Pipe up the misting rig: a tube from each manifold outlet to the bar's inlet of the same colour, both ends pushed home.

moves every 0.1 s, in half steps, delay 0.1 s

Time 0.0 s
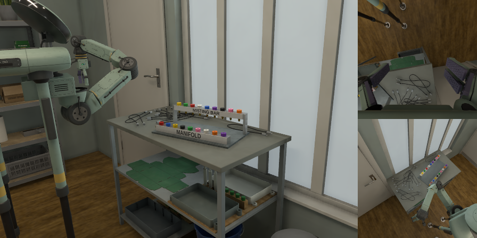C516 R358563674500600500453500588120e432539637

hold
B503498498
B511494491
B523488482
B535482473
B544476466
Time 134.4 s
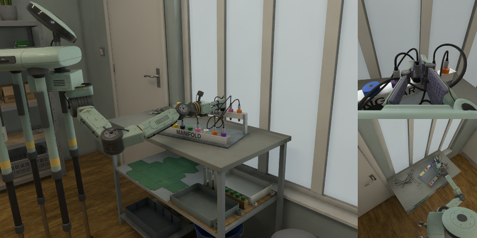C516 R551589626586499551551499414011e424608546

R508544502e500494498
R508544500497500512500e502492499
R508542500e500494498
R506532501498500510500e500496498
R504520501499500506500e500496498
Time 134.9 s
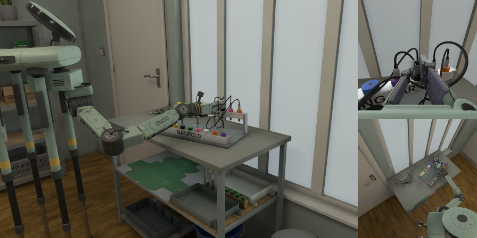C516 R551590626586499550550499414011e424609546

R502508500500500502500e500496498
R500500500500500500500e499498498
R500498500
hold
hold
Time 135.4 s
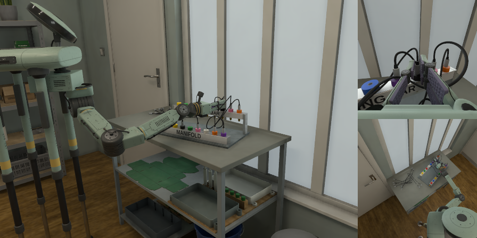C516 R551590626586499551551499414011e424609546

hold
R500498500500500500513
hold
hold
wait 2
R500500502
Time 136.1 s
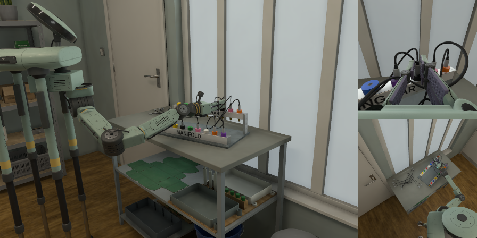C516 R551590626586499551551499414013e424608546

hold
R500502500
hold
hold
hold
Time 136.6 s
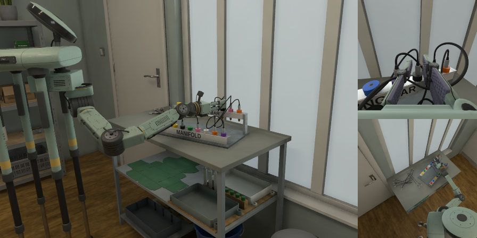C516 R551589626586499551551499414024e424609546

hold
hold
R502502500
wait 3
R483488492
R467470484500500502500
R456436493493500511500e482420463
R449410514487500521500e493350461
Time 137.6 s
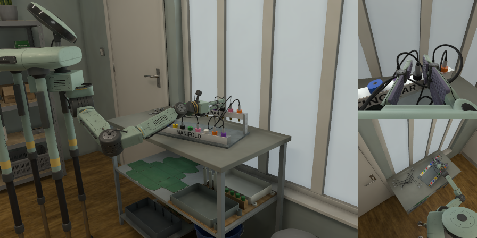C516 R546586624586500550550499414024e421602541

R433404537480500530500
R418422550477500536500
R402452564474498539500
R392480572473498541500
R387496573475498541500
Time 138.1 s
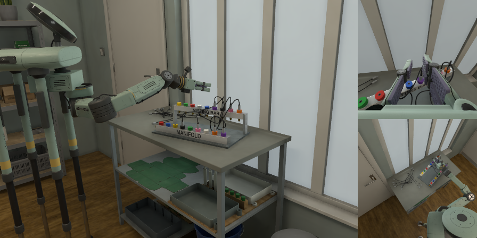C516 R526567635581535547551497414024e418559540

R385498573476498539500e513424538
R386500571476498537500e539466543
R386502571476496537500e559486554
R386502569476496539500e568488566
R387506567478498540500e568484576
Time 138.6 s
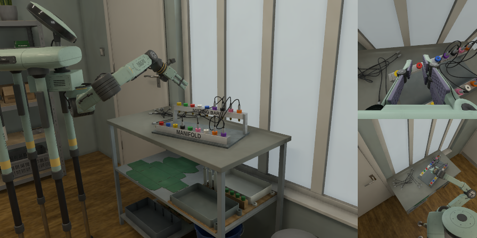C516 R495566654562570536553497415024e428547552

R390528564478498538500e571500579
R394554561479496536500e565506578
R409580554481496535500e551506568
R421598546482498533500e541506560
R433612539483498529500
